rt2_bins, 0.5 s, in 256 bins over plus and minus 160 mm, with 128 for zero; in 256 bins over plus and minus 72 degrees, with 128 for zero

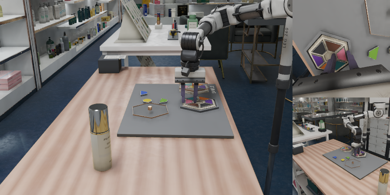R 627 -134 33, 0 0 -100, 87 -49 0, 33. Base. Camera 1259 870 479, -39 -86 -35, -91 42 -2

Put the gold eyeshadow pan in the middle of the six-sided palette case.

0 130 127 144 128 128 128 153 128 128 128
